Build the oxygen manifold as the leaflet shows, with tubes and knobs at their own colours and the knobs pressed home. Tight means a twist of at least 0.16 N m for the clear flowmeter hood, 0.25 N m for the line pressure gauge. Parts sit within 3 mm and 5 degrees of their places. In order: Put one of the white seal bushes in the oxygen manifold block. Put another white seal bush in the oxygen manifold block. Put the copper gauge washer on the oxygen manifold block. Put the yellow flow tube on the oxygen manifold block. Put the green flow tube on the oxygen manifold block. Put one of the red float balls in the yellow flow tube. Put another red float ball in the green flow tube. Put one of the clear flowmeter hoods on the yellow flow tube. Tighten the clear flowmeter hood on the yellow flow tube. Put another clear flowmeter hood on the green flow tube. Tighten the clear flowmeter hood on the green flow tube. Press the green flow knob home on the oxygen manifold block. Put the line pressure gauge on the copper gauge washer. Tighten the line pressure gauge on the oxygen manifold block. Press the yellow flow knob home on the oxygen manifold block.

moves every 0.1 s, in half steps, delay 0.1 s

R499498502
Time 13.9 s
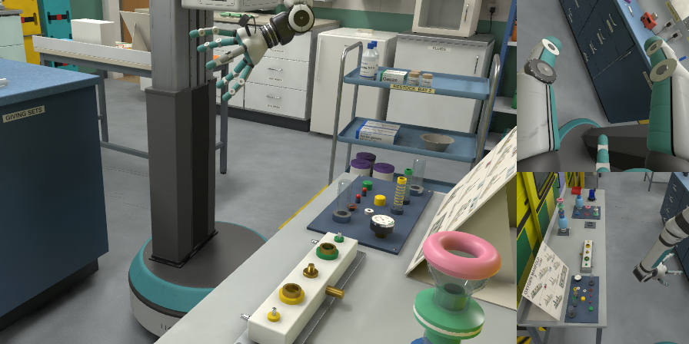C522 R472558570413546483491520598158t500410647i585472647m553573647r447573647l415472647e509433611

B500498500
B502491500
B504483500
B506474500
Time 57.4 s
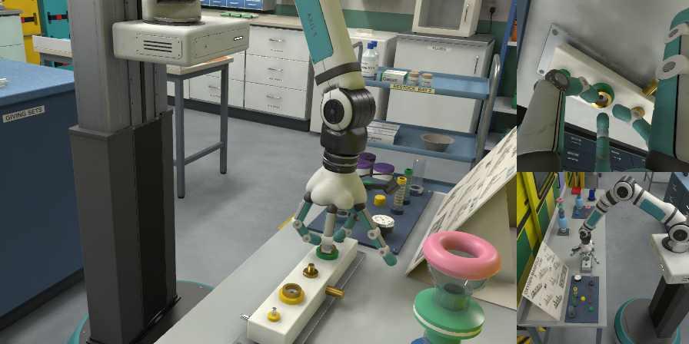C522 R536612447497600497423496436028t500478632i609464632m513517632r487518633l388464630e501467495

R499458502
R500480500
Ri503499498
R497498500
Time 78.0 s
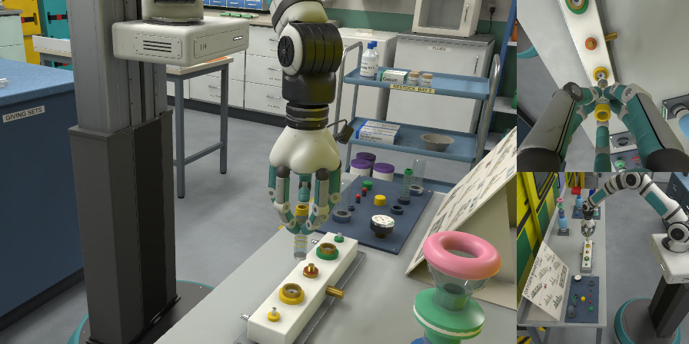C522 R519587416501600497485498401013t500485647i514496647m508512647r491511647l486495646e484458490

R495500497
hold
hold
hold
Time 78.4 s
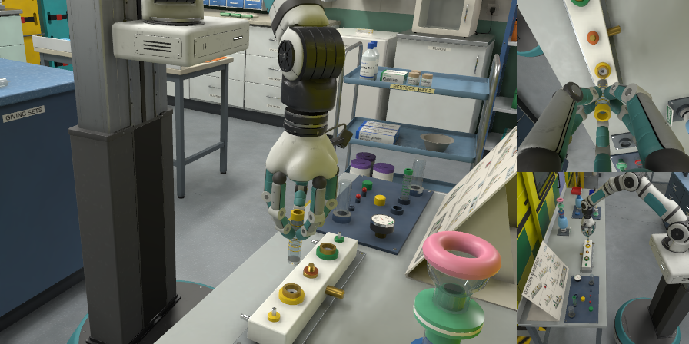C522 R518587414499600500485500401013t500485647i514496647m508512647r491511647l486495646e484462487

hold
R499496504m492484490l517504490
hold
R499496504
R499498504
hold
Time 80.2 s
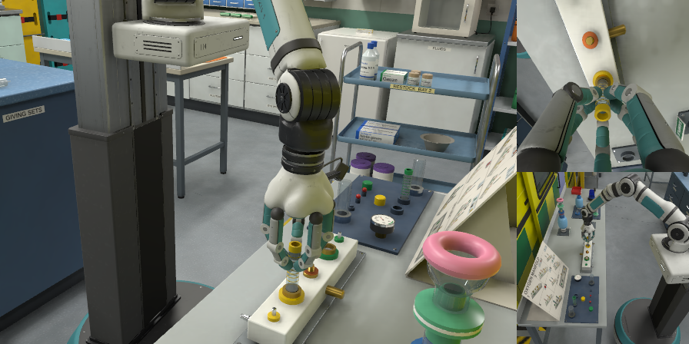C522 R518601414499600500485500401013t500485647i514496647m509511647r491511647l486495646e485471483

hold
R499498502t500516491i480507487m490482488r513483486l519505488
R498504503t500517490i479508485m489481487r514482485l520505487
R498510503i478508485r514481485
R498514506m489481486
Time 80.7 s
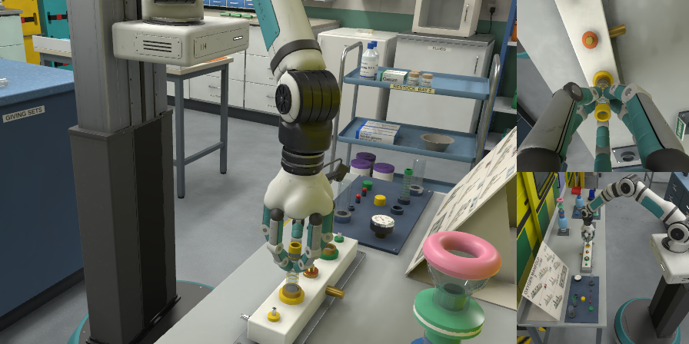C522 R518602414499600500485500401013t500485647i514495646m509511647r492511647l486495646e485471483

R498514506
R498508503
R499500502
R499498502
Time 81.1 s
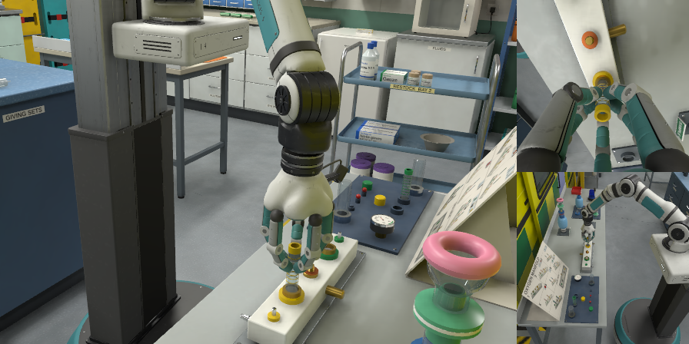C522 R518602414499600500485500401013t500485646i514495646m509511646r492511647l486495646e486471483

hold
hold
Rt500513493i483507490m492485491r511486490l516504491
Rt500505498i494503497m497495497r504495497l506501497
Rt500499500i500500499m500500499r499500500l499500500
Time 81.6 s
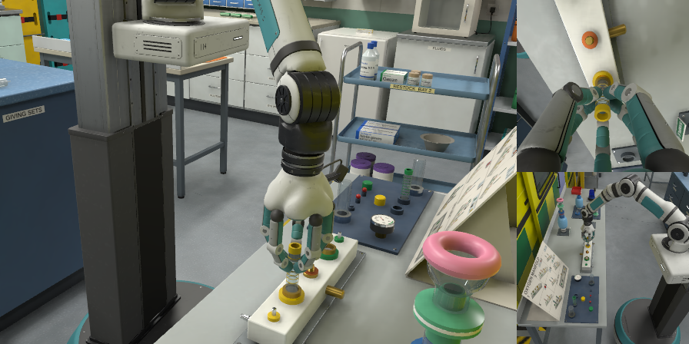C522 R518602414499600500485500401014t500485647i514495647m509511647r492511647l486495646e485471483

Ri500500499m500500499
Rt500499499i500500499m500500499r500500499
Ri501500500m501500500r500501500l500500499
Rt500497500i503499500m502502500r499502500l498499500
Rt500495500i505499500m504505500r496506499l495498500
Rm503505500l494498500
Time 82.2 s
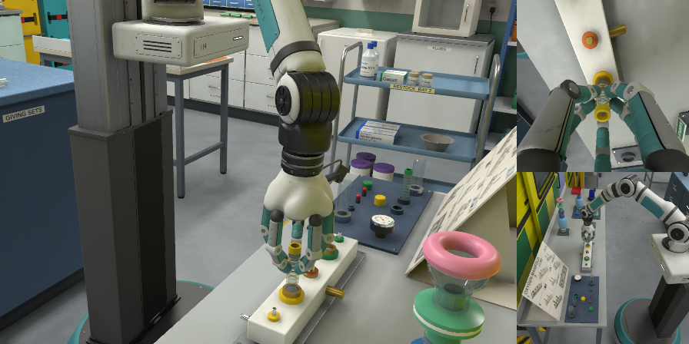C522 R518602414499600500485500401020t500481647i518494647m511514646r490514647l483494646e485471483

Rt500498500i502500500m501503500r498503500l497499500
hold
hold
R499474502
R501448506498498499500t500499500i502499500m501501500r499501500l499500501
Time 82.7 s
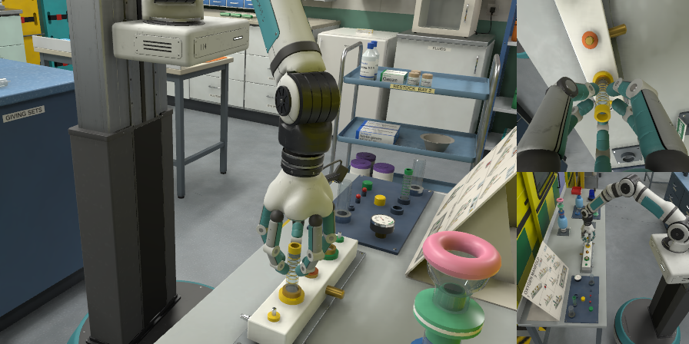C522 R518602414499600500485500401028t500478647i520494647m513518646r487518647l479493646e485471483

R509428516492496494500
R517424531482494490500
R533440557475492487500
R549462581470492484500
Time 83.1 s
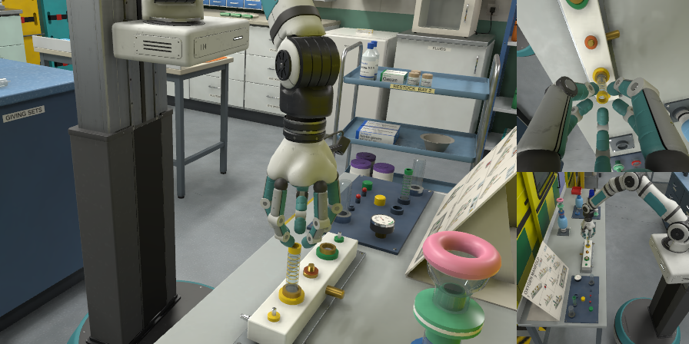C522 R520589417503600494488494401030t500477647i522493646m513518646r487518647l478493647e484458490

R557478593469492481500
R557486593473490479500
R555494592474490477500
R556498591474492474500
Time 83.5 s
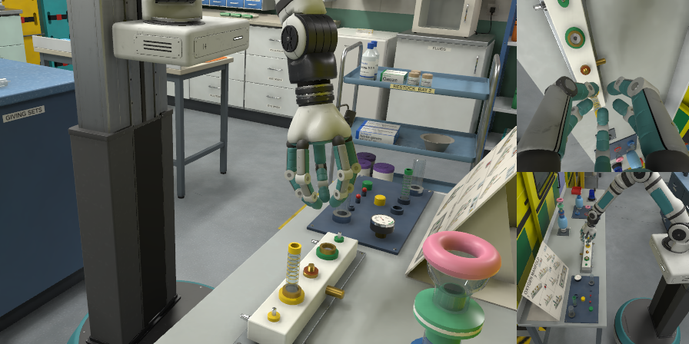C522 R532583435518595473492474404030t500477647i522493647m514519646r486519647l478493647e486443504

R558500592475492473500
R559500593478490472500
R559502593486488475500
R557502589494488481500
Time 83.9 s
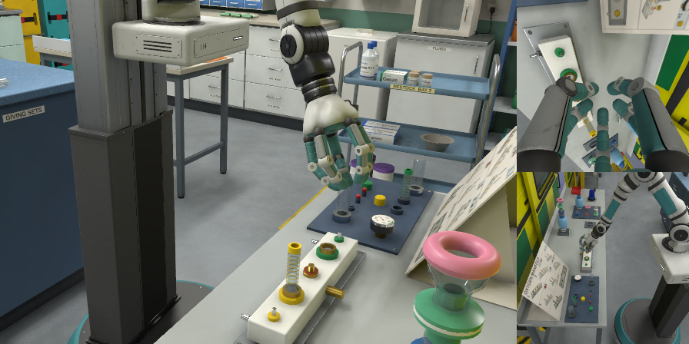C522 R546583457539582458492457410030t500477647i522493647m514519646r486519647l478493647e493439515

R558504587500488486500
R558504587506488492500
R558504587512488501500
R558506587518488510500
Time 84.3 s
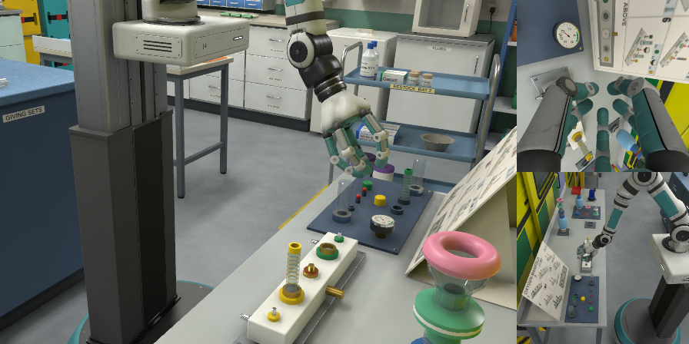C522 R558584474549578461495458409030t500477647i522493647m514519646r486519647l478493647e498440520

R560506586522488518500
R557504582524490522500
R549502569519492521500
R537502555515494518500
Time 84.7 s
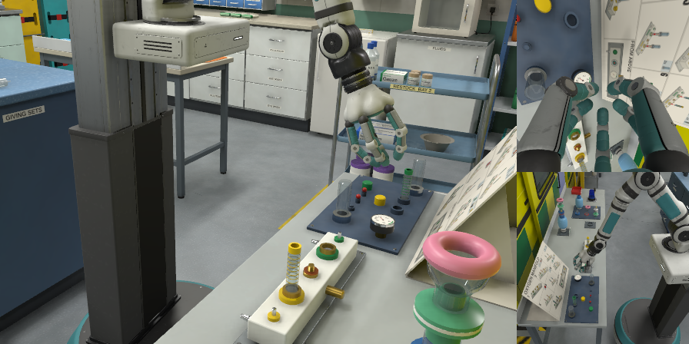C522 R571586493542588477506472404030t500477647i522493647m514519646r486519647l478493647e504440529

R532504549513494516500
R537504555512494518500
R550504572513492524500
R557508582514492529500
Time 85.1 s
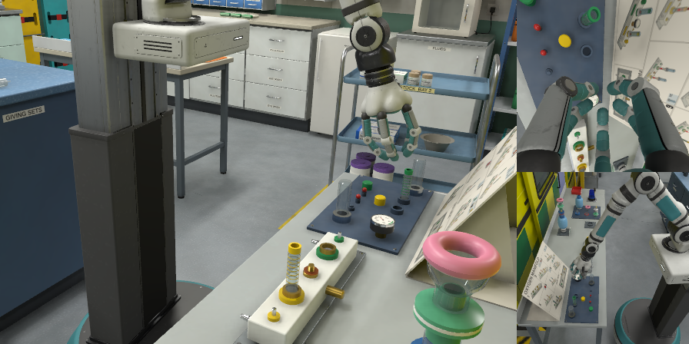C522 R578587505530595487514483402030t500477647i522493647m514519646r486519647l478493647e508442533

R559508580514492532500
R550508572513492531500
R537506555509492526500
R524502536505492518500
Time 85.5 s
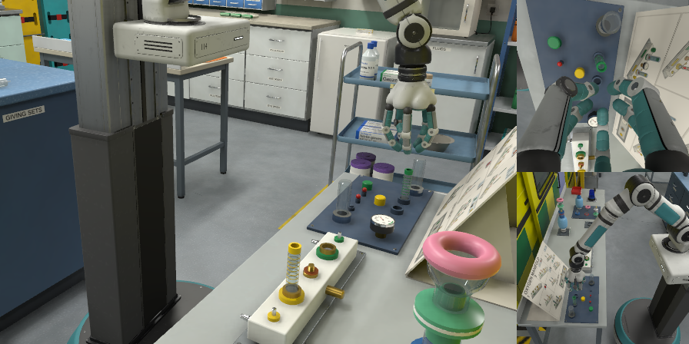C522 R590589522508600497522496403030t500477647i522493647m514519646r486519647l478493647e519451540

R509500516
R500498503502500501500
hold
hold
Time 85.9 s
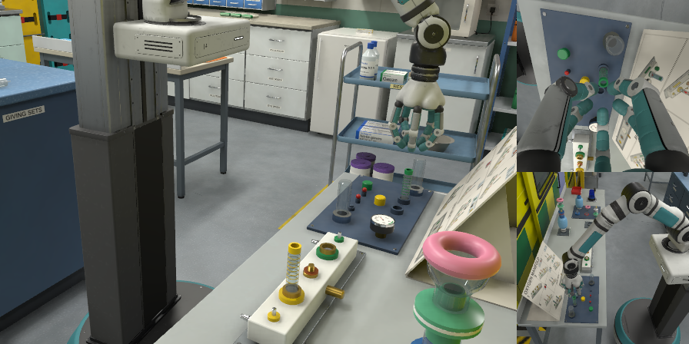C522 R593590527500600500525500403030t500477647i522493647m514519646r486519647l478493647e522455542

hold
hold
R495498497
hold
hold
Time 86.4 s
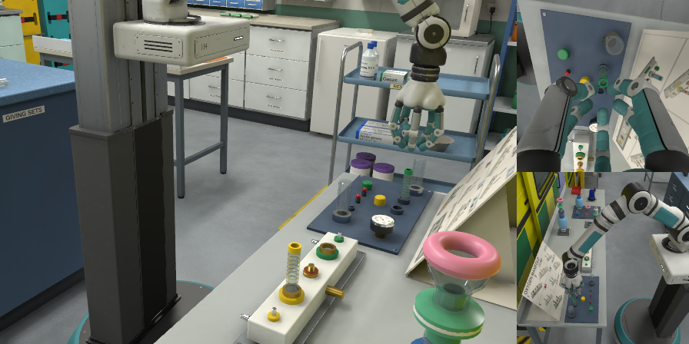C522 R593590527500600500525500403030t500477647i522493647m514519646r486519647l478493647e522455542

hold
R498526496
R498556496
R498576496
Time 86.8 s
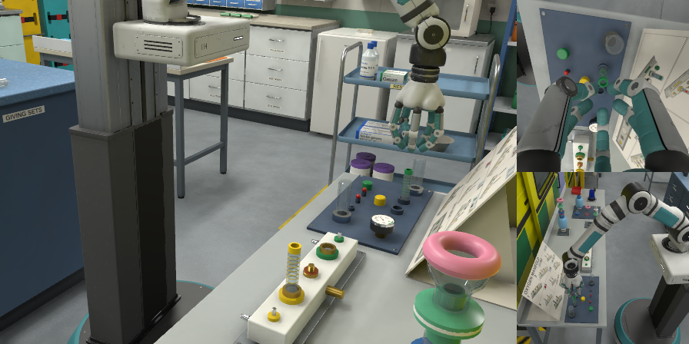C522 R593592527500600500525500403030t500477647i522493647m514519646r486519647l478493647e523456542

R500580497
R497570498
R496550499
R496524499
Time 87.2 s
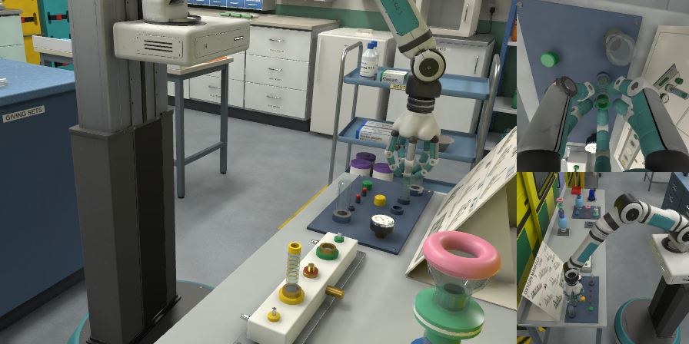C522 R593610526499600500525500403030t500477647i522493647m514519646r486519647l478493647e530469540

R498506499
hold
Rt500502500i499501500m499499500r501498500l502501500
Rt500505500i495502500m497496500r503496500l506502500
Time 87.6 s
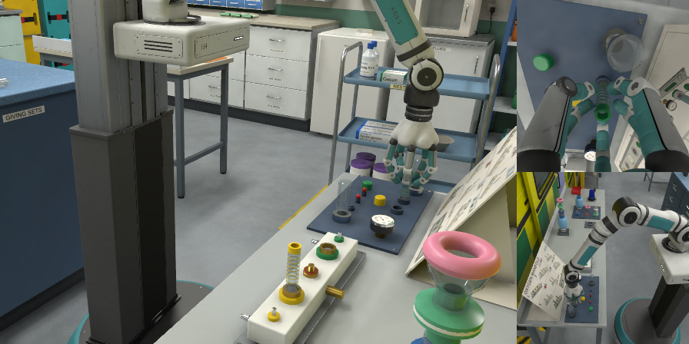C522 R593612526500600500525500403030t500477647i522493647m513518646r486518647l478493647e530470540

Rt500505500r503496500
Rt500505500i495501500m497496500r504495500l506502500
Rt500505500i495501500m497496500r504495500l506502500
Rt500505500i495501500m497496500r504495499l506502499
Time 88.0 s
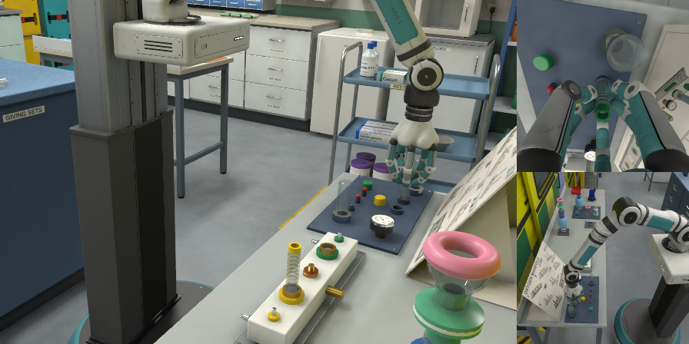C522 R593612526500600500525500403019t500483647i517494647m511515647r490514647l484495647e530470540

Rt500501500i497501500m498498500r501499499l502501499
Rt500505497i493503496m495494496r505493495l508503495
Rt500510494i486505491m491488491r509487491l515505491
Rt500513492i482506488m489484488r512483488l519506488
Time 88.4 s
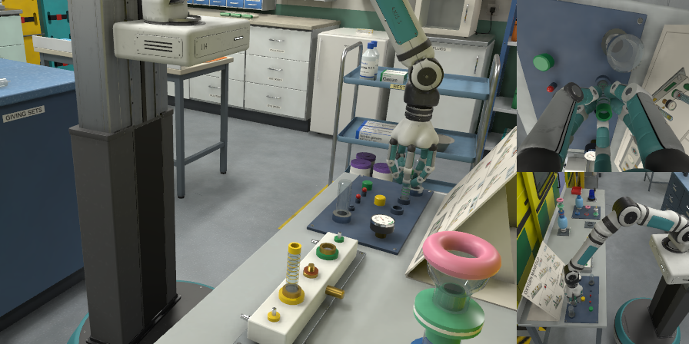C522 R593612526500600500525500403015t500485647i516495647m509513647r491513647l486495647e530470540

hold
Rl518507488
hold
hold
R493478495
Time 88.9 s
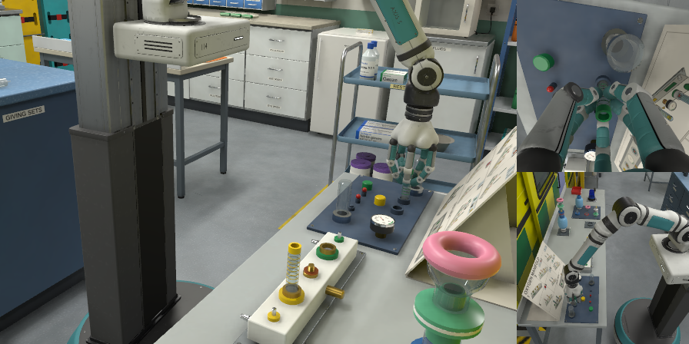C522 R593612526500600500525500403014t500486646i514495646m509513646r491512647l487495647e530470540

R488458486
R469456461497500490500
R447466436495500479500
R434472420491500471500
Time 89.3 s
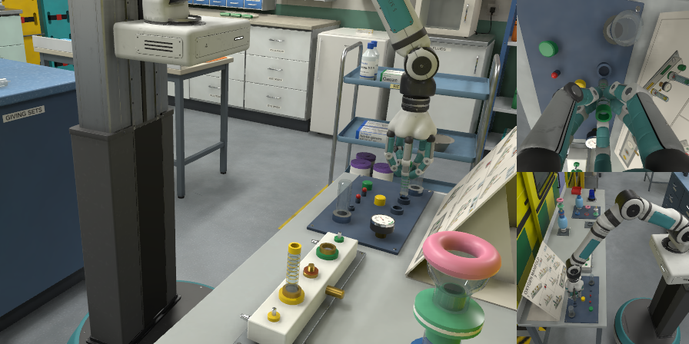C522 R589605520505600498525497403014t500486646i514495646m509513646r491512647l487495647e527463538

R432476416485500470500i484507490r510484489l517508489
R432478416482500470500
R434478420480500469500
R436478421478500472500
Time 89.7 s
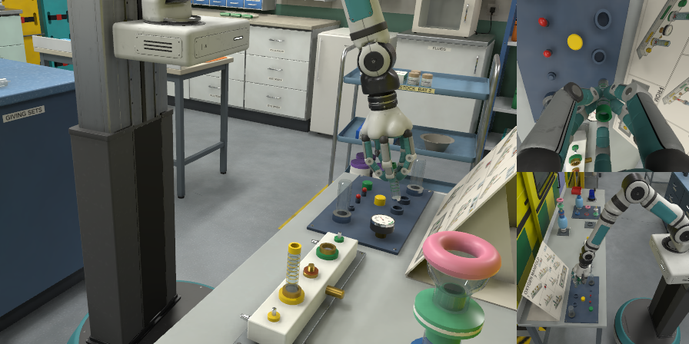C522 R576600502527596488523481404014t500486646i515495646m509513646r491512647l487495647e516451530

R438480425477502477500
R437480416482502487500
R435480415487502501500
R436478414499504516500
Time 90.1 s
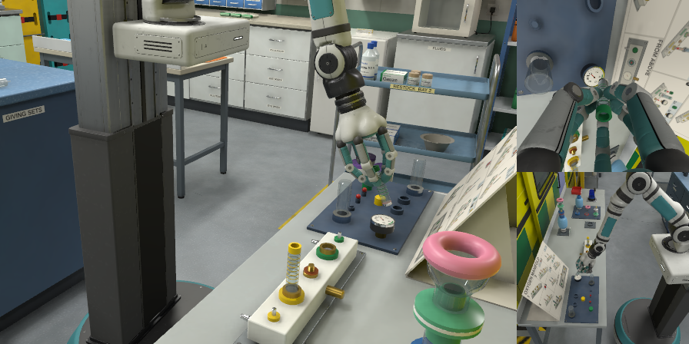C522 R563595485539588475519465408014t500486646i515495646m509513646r491512647l487495647e507446522

R438478415509504529500m491484489l517508489
R438476410515502530500
R437478409520500531500
R437478412523502531500
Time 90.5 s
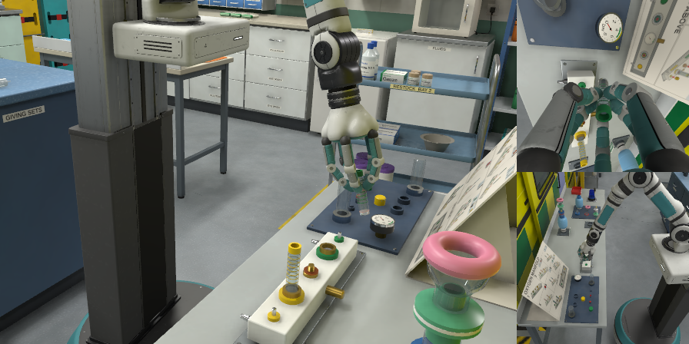C522 R548591464519597483524478405014t500486646i515495646m509513646r491512647l487495647e497444512

R441480420524502529500
R451482434520500524500
R464486450517500517500
R479492471512500511500
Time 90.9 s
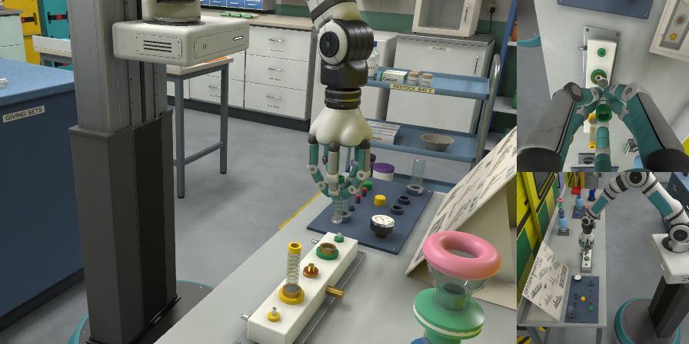C522 R538588450503600497525496403014t500486646i515495646m509513646r491512647l487496647e494447505

hold
R497498500
hold
hold
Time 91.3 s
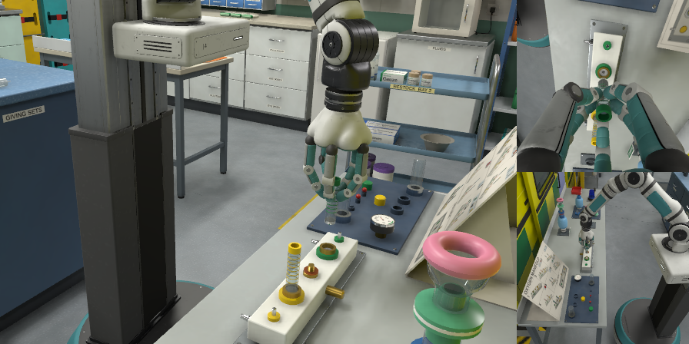C522 R536587448500600501525501403014t500486646i515495646m509513646r491512647l487496647e493450502

hold
hold
R500498503
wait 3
R497524500
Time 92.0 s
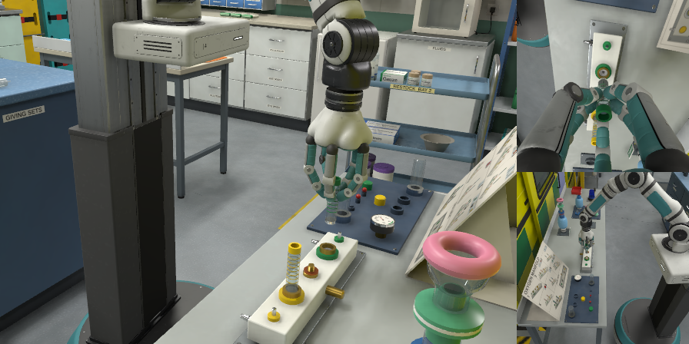C522 R536587448500600500525501403014t500486646i515495646m509513646r491512647l487496647e493450502

R498546499
R498550499t500511494i484508490m491483488l516509489
R498540499
R497528500
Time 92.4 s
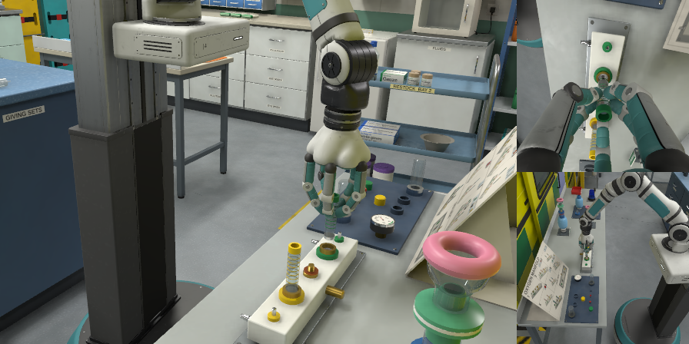C522 R536596448500600501525501403014t500486646i515495646m509512646r491512647l487496647e495455500

R499516502
R499510502
R499510502
hold
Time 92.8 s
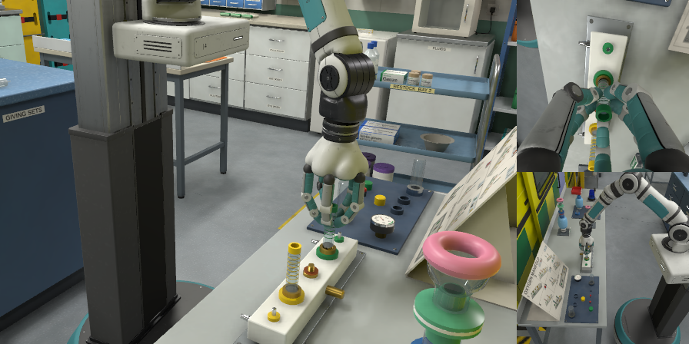C522 R536600448500600501525501403014t500486646i515495646m509512646r491512647l487496647e497458498

hold
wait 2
Ri484508489m490484488l517507489
R499500502t500513492i482508487m488482486r512482487l519508487
R499504502t500514492i480509486m487481485r513481486l520509486
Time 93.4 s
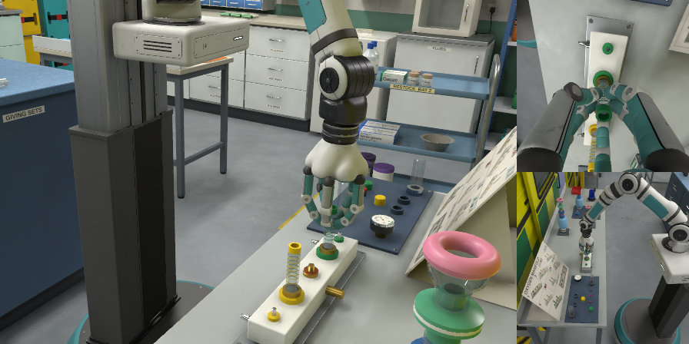C522 R536601448500600500525501403014t500486646i515495646m509512646r491512647l487496647e497459498

R498510503r513481485
R495514504l521509486
R495514504
R496508502
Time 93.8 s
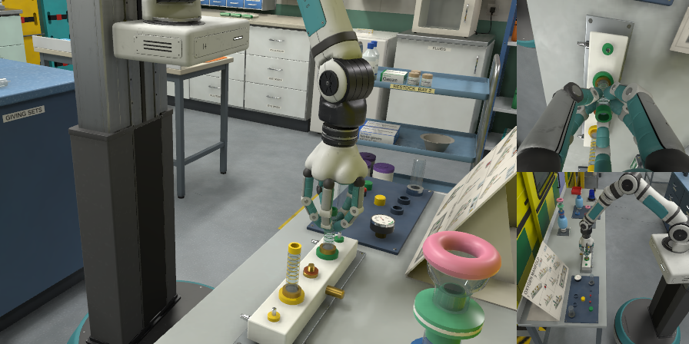C522 R536602448500600500525500403013t500486646i515495646m509513646r492512646l487496646e497459497

R499500502
R497498500
hold
hold
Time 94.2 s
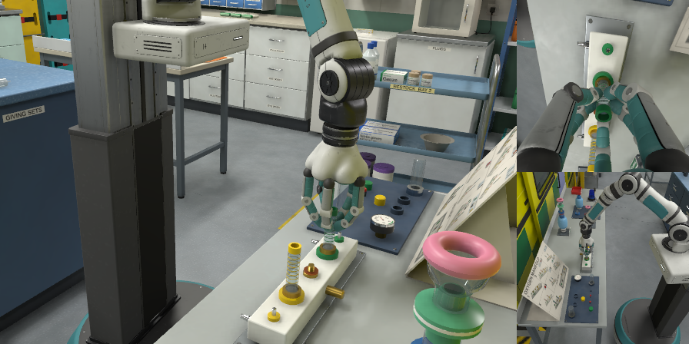C522 R536602448500600500525500403013t500486646i515495646m509513646r492512646l487495647e497459497

hold
R499500502t500511494i485507490m491485489r509485490l516508490
Rt500504498i495502497m497495497r503495497l506503497
Rt500499500i501500500m500501500r500501500l499500500
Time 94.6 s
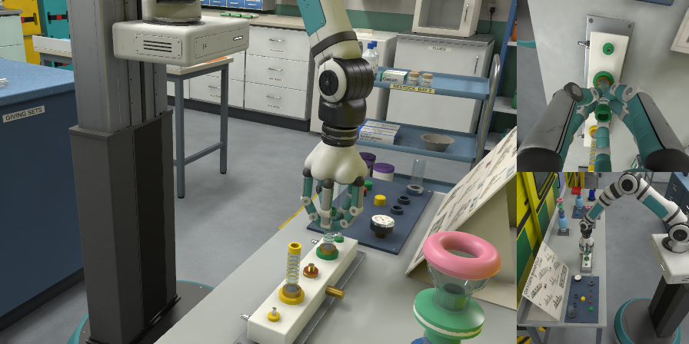C522 R536602448500600500525500403014t500486646i515495646m509513646r491512646l487495647e497459497

hold
Rt500499500m500500499r500500499
Ri500500499l499500500
Rt500497500i502499500m502502500r498502500l497499500
Rt500495500i505498500m503504500r497504500l494498499
Rt500495500i505498500m503504500r497504500
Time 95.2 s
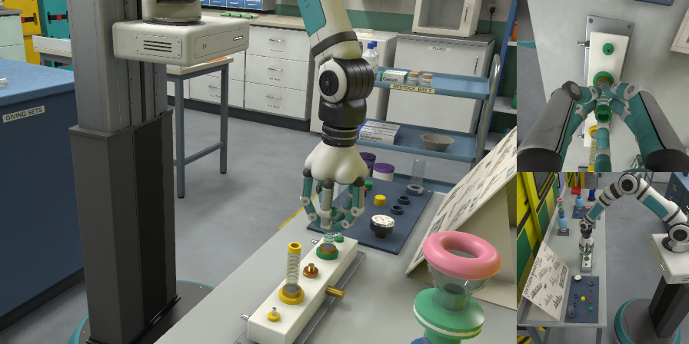C522 R536602448500600500525501403019t500483646i517494646m510515646r490514646l484495647e497459497

Rt500497500i503499500m502502500
Ri500500501r499501500
hold
hold
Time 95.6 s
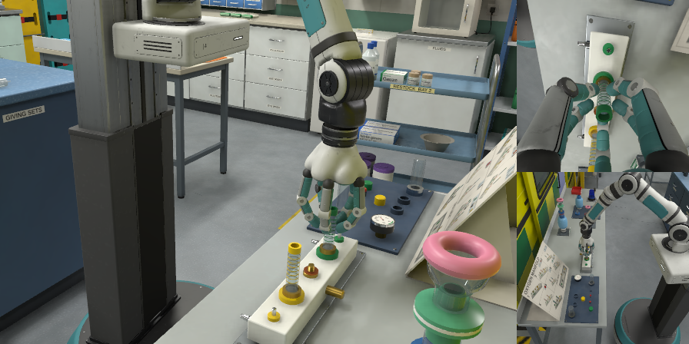C522 R536602448500600501525501403028t500478646i521493646m513518646r487518646l479493646e497459497

hold
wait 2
R499476502
R500450503498498499500t500501500i498501499r501499500l501501500
R502428511492492494500r500499500
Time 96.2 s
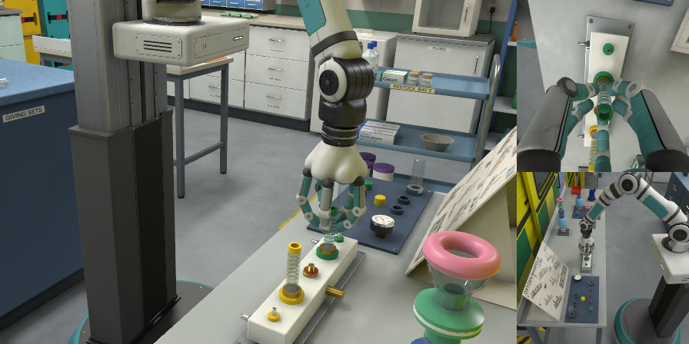C522 R536600448500600501525501403028t500478646i520493647m513518646r487518646l479493646e497458498

R505424528484484489500t500505498i492503496m497495497r504494497l506502497
R517442559478480482500t500501500i499500500m500500501r500499500l500500501
R528468586477480481500m501501500l500500501
R531492598476480478500t500505498i494502497m496495497r504495497l507502497
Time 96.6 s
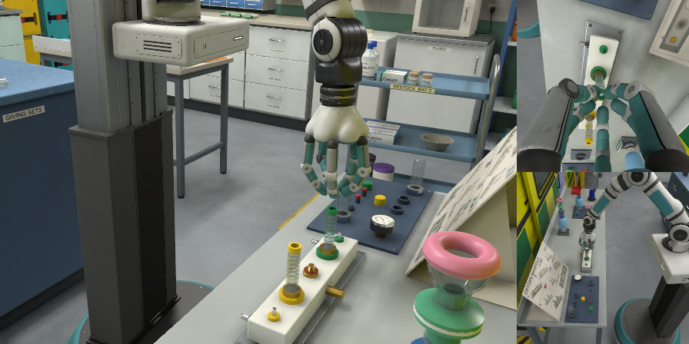C522 R538586454509599490534488407021t500482645i515495645m511516645r489514645l482494645e492444508

R533504599477480477500t500500501i502500501m500500501r500501501l501500500
R533512599478480475500t500501500i499500500m500500501r501499500l502500499
R533516599480480476500t500497501i505499502m501501502r498503502l497499502
R534520597490480486500m500500501
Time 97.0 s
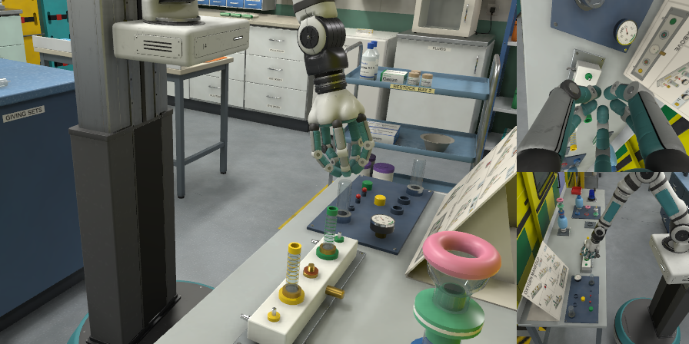C522 R547587477530592475545463418020t500482646i516495645m511516646r490514646l484495645e495437521

R537522597501480498500
R538526592511480512500
R536528591517480521500
R533526585517480524500
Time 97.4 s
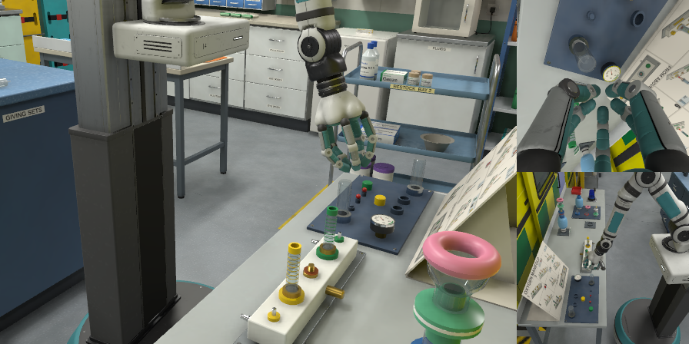C522 R554592495533592479555464425023t500481646i519494646m511516647r489515646l482494646e502439527

R530526580514482525500
R531528578512482528500
R532532576512480528500
R527532563512480525500
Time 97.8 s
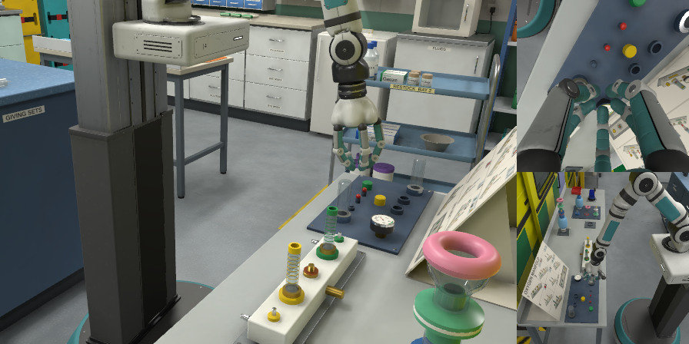C522 R560598513516598493570484431023t500481646i519494646m511516647r489515646l482494646e511444533

R518530544509480521500
R509520526505486513500
hold
hold
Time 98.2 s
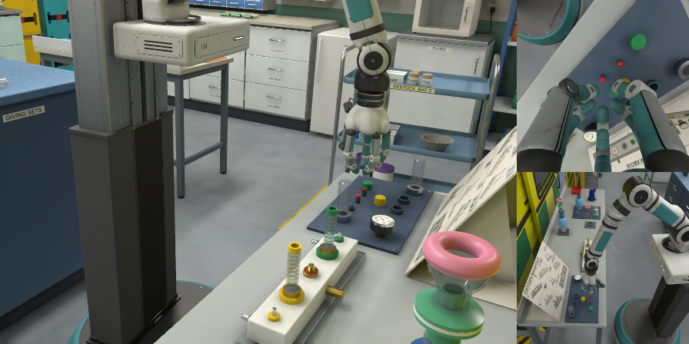C522 R565605524500600500580500441023t500481646i519494646m511516647r489515646l482494646e519452537

R497498498500500500500
hold
hold
R497512498
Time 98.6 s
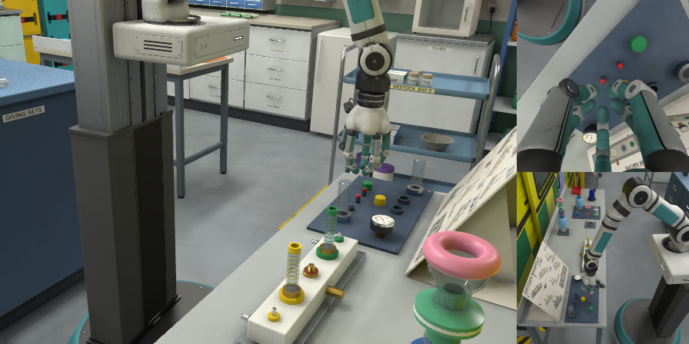C522 R565605524500600500580500441023t500481646i519494646m511516647r489515646l482494646e519452537

R498534496
R498552496
R498562496
R497558498
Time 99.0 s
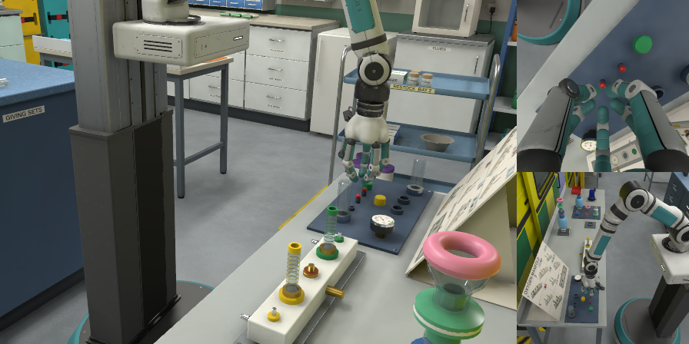C522 R565612524499600500580500441023t500481646i519494646m511516647r489515646l482494646e522457536

R498546499
R498526499
R497510500
hold
